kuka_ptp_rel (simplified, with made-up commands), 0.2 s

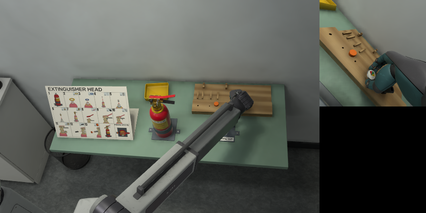R joints 22 72 289 -147 48 119, 824 -223 47, 0 0 -100, 93 36 0, 27, tips 15 26 123, 24 69 123, 6 68 123, -9 31 78, -19 32 70. Torso joints 707. Base. Camera -134 -367 1557, 48 28 -83, 29 -94 -15

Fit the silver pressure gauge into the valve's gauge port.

GRIP(25.3)
SET_thumb({thumb_x 0.1, thumb_y 0.4, thumb_z -0.7})
SET_index({index_x 0.1, index_y 0.9, index_z 0.1})
SET_middle({middle_x 0.0, middle_y 0.1, middle_z -0.6})
